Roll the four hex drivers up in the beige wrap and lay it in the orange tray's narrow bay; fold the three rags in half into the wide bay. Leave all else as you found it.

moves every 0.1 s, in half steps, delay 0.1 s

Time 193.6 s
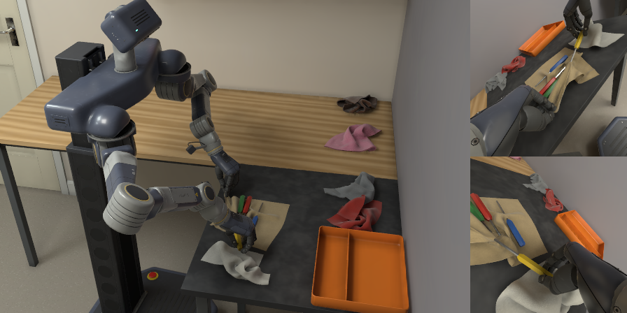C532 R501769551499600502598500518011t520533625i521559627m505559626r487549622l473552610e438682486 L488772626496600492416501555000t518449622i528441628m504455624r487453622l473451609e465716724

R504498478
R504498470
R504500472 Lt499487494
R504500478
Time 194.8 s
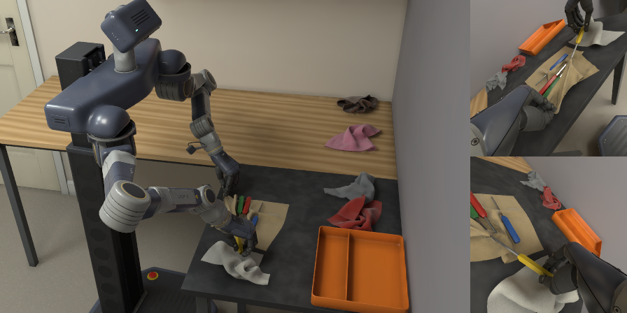C532 R501769548500600501598500517011t519533625i521559627m505559626r487549622l473552610e436680485 L488773627495600493416500555000t517447621i527443628m504457623r487453622l473451609e465716724

Rm500486493
hold
hold
hold
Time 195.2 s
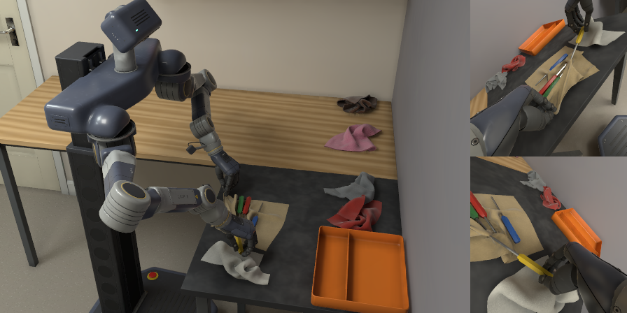C532 R501769548500600501598500517011t519533625i521559627m506559626r487549622l473552610e436680485 L488773627495600493416500555000t517447621i527443628m504457623r487453622l473451609e465716724

hold
hold
hold
hold
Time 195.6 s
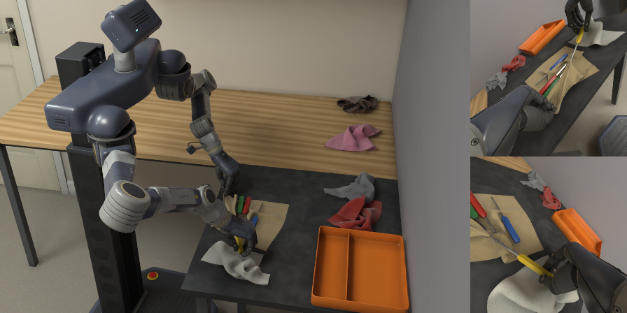C532 R501769548500600501598500517011t519533625i521559627m506559626r487549622l473552610e436680485 L488773627495600493416500555000t517447621i527443628m504457623r487453622l473451609e465716724

hold
hold
hold
hold
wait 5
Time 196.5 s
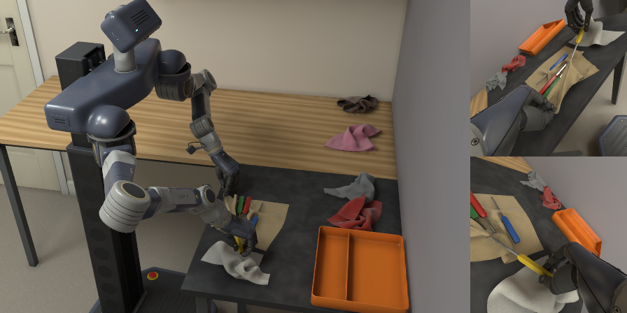C532 R501769548500600501598500517011t519533625i521559627m506559626r487549622l473552610e436680485 L488773627495600493416500555000t517447621i527443628m504457623r487453622l473451609e465716724

hold
hold
hold
hold
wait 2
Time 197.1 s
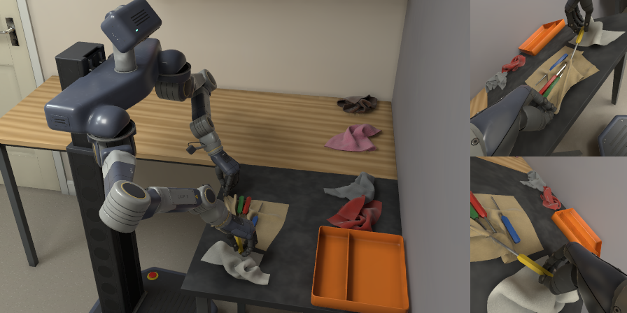C532 R501769548500600501598500517011t519533625i521559627m506559626r487549622l473552610e436680485 L488773627495600493416500555000t517447621i527443628m504457623r487453622l473451609e465716724

hold
hold
hold
hold
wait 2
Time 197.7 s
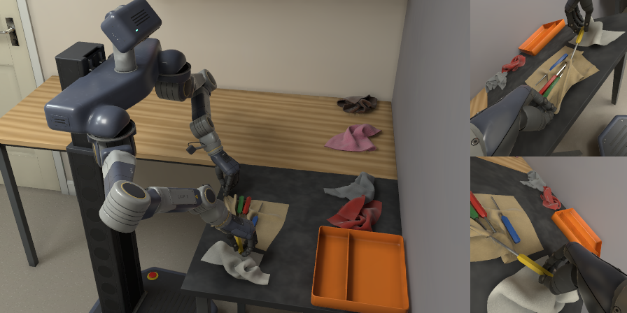C532 R501769548500600501598500517011t519533625i521559627m506559626r487549622l473552610e436680485 L488773627495600493416500555000t517447621i527443628m504457623r487453622l473451609e465716724

hold
hold
hold
hold
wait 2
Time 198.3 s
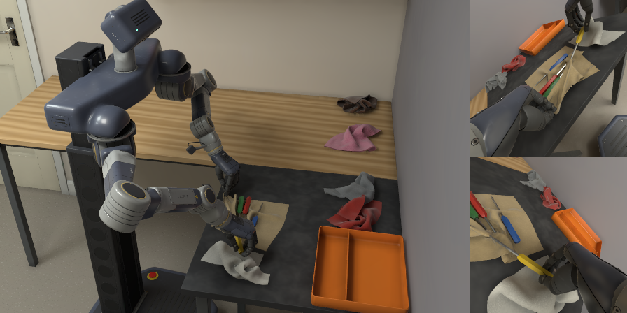C532 R501769548500600501598500517011t519533625i521559627m506559626r487549622l473552610e436680485 L488773627495600493416500555000t517447621i527443628m504457623r487453622l473451609e465716724

hold
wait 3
R501498492
R501496486
R501494482
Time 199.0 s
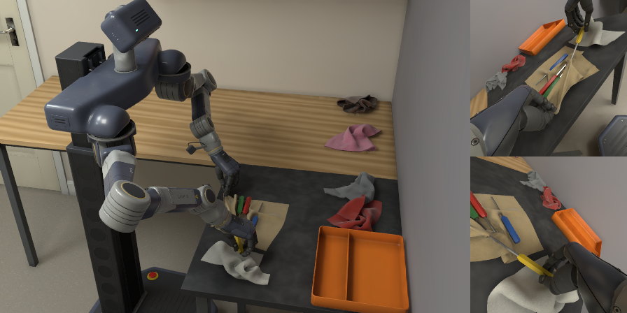C532 R501769548500600501598500517011t519533625i521559627m506559626r487549622l473552610e436680485 L488773627495600493416500555000t517447621i527443628m504457623r487453622l473451609e465716724

R501494482t502541479
R502496480
R501496488
R501496488
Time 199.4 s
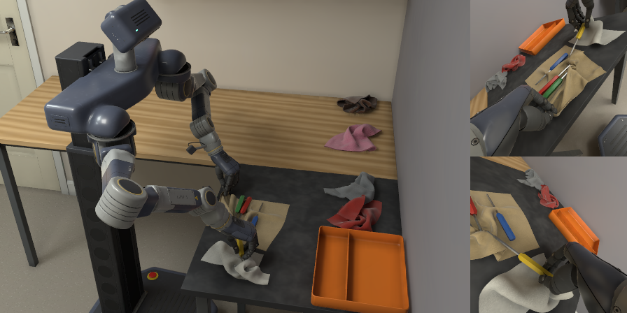C532 R502768544500600500599500517011t519533625i521559627m506559626r487549622l473552610e434677485 L488773627495600493416500555000t517447621i526445627m504457623r487453622l473451609e465716724

R501496488t502544476i498472487m499484493r500499499l500499500
hold
R498498498
hold
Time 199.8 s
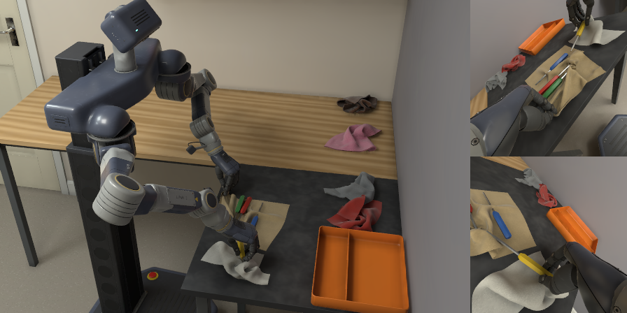C532 R503767541500600500599500517011t519533625i522559627m506559627r487549621l473551610e433675485 L488773627495600493416500555000t517447621i526445627m504457623r487453622l473451609e465715724

hold
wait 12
R509486485500508500500e504480504
R520472469502514500500
R527470466502516498500e494476504
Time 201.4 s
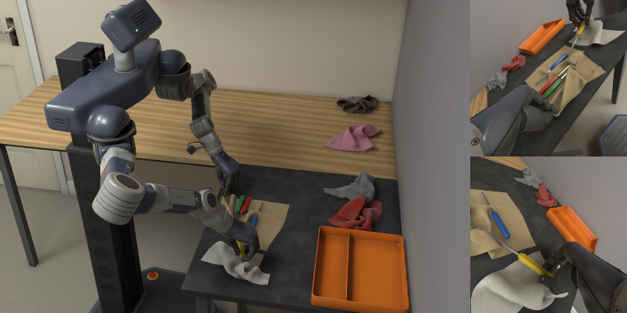C532 R503766540500600500599500515011t519533625i522559627m506559627r487548621l473551609e434673485 L488773627495600493416500555000t517447621i526446627m504457623r487453622l473451609e465715724

R527476468502516498500e490498499
R527482466502516500500e488512495
R529488466502514500500e490520493
R532496468502514500500e502516496
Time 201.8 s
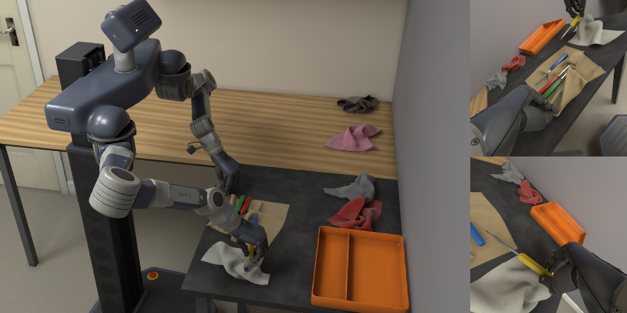C532 R510761532500600502600500503011t519533625i522559627m506559627r487548621l473551610e432671485 L488773627495600493416500555000t517447621i526446627m504457623r487453622l473451609e465716724

R536502469502514498500e514510501
R541506467502514498500
R543510465502514500500
R543512467502514500500
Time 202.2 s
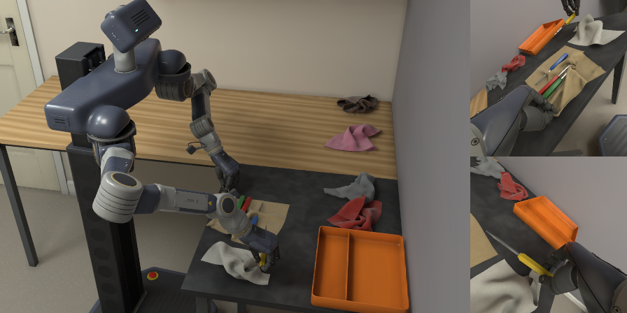C532 R518761525501600504600500492011t519533625i522559627m506559627r487548621l473551610e434674485 L488773627495600493416500555000t517447621i526446627m504457623r487453622l473451609e465715724

R542514469502514498500
R538514473502512498500e526516506
R532516476502510498500e527512508
R523514484500508498500e520514506
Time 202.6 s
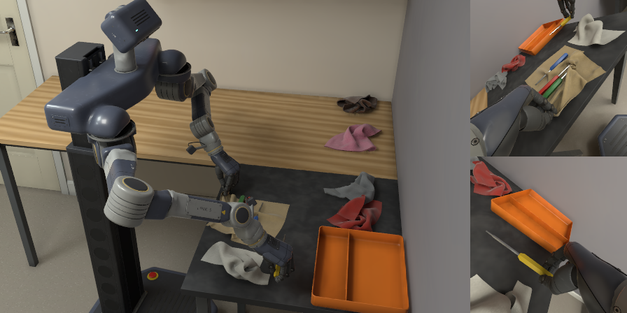C532 R528765518501600506598500482011t519533625i522559627m506559627r487548621l473551610e439677486 L488773627495600493416500555000t517447621i526446627m504457623r487453622l473451609e465716724

R513514491e512516503
R504514494500502500500e506516500
R500514498
R500514500
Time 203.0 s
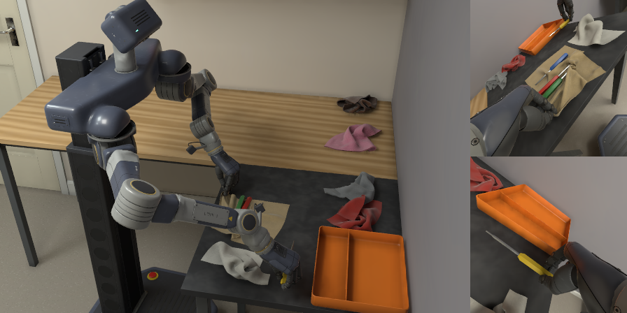C532 R532768515502600506598500478011t519533625i522559627m506559627r487548621l473551610e442680487 L488773627495600493416500555000t517447621i526446627m504457623r487453622l473451609e465715724

R498516502
R498516502
R498516502
R498516502
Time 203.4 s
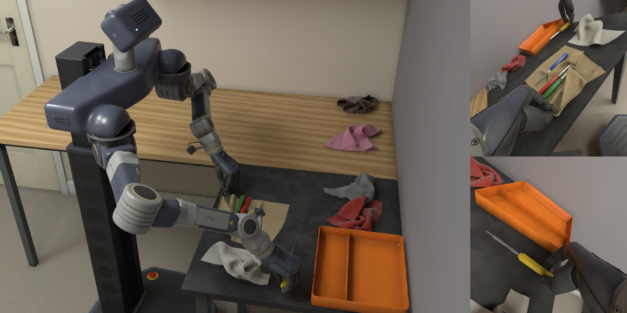C532 R532772515502600506598500478011t519533625i522559627m506559627r487548621l473551610e443684487 L488773627495600493416500555000t517447621i526446627m504457623r487453622l473451609e465715724

R498514500
R498510500
hold
hold
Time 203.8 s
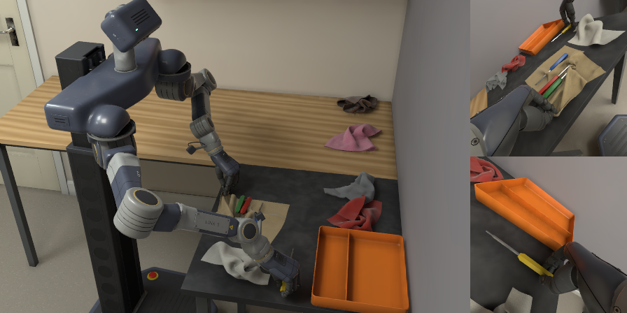C532 R532775515502600506598500478011t519533625i522559627m506559627r487548621l473551610e443687487 L488773627495600493416500555000t517447621i526446627m504457623r487453622l473451609e465715724

hold
hold
Rt500524491i498485495m499491496
Rt499500500i500499500m500499500
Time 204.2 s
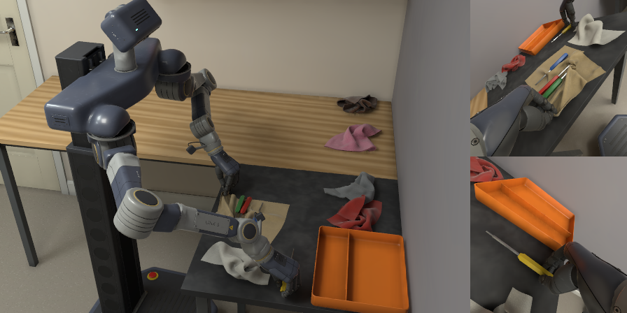C532 R532775515502600506598500478011t519533625i522559627m506559627r487548621l473551610e443687487 L488773627495600493416500555000t517447621i526446627m504457623r487453622l473451609e465715724

Rt500499500i500501500m500501500r500502500l500502500
Rt500498500i501502500m501503500r500503500l500503500
Rt500498499i500504499m501504499r500505500l500505500
Rt499495499i500508499m500507499r500508500l500512500
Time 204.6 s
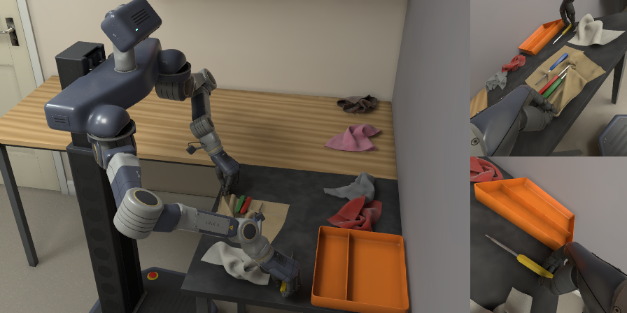C532 R532775515502600506598500478017t519530625i522562627m506562627r487551621l473553609e443687487 L488773627495600493416500555000t517447621i526446627m504457623r487453622l473451609e465715724

Rt497493500i499508499m499507499r500512500l500515500
Rt497496500i499504499m498504499l500512500
Rt497499500r500510501l500507500
Ri500499500
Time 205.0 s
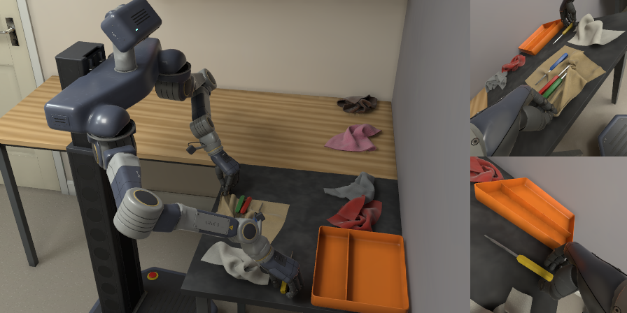C532 R532775515502600506598500478029t516525625i521569626m505568626r487563621l473568610e443687487 L488773627495600493416500555000t517447621i526446627m504457623r487453622l473451609e465715724

Rt499501500i500499500
hold
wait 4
R498484502
R498470502e500472500 Le502502500
